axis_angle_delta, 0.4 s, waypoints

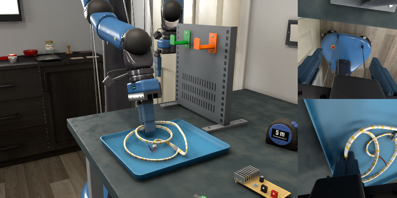R 700 -185 28, 30 1 -95, 95 9 30, 5. L 388 42 96, 0 0 -100, 0 -100 0, 94. Camera 1342 -460 323, -88 38 -30, 40 92 -1

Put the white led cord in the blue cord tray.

right position: 0.0 0.0 0.0; gripper: 3.0
left position: 0.0 0.0 0.0
